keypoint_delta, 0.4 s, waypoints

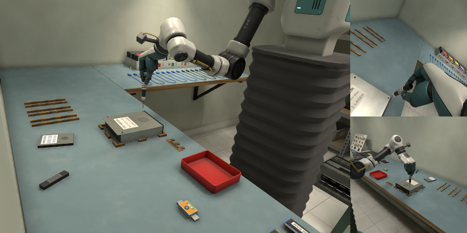R -88 256 916, -7 100 4, -59 -8 81, 3, tips 18 34 124, 15 62 125, 7 44 66, -9 41 58, -20 39 54. Base. Camera 1226, 4 40 92, 100 -9 0

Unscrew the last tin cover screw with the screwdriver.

R500507499498499503503500496t500510497i502488496m500500500r500500500l501500500 B500500500
